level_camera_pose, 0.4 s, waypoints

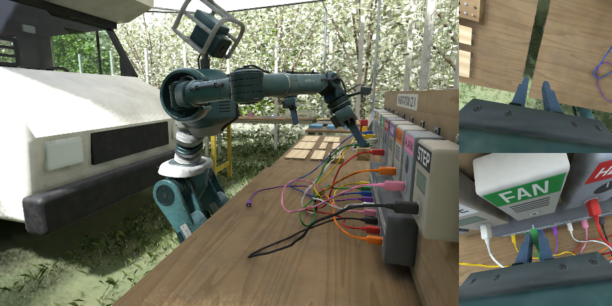R 403 150 948, 49 86 -17, -35 1 -94, 14. L 321 136 1535, 19 98 -7, -34 0 -94, 28. Base. Camera 368, 0 18 98, 100 2 0
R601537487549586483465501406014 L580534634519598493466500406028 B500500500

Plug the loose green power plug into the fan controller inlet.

R604537484549585483465501406000
